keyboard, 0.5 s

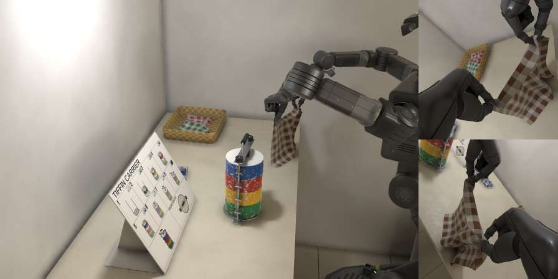R 381 729 1817, -5 100 -2, -96 -6 -29, 0, tips 16 41 123, 19 55 124, 7 45 62, -10 43 56, -22 41 51. L 274 730 1679, -3 100 8, 41 9 -91, 0, tips 9 -41 124, 18 -48 125, 6 -45 63, -10 -43 56, -22 -42 51. Base. Camera 954, 0 44 90, 100 0 0

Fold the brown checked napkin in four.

R> a29 f30 w22 e1 L> a30 f29 w22
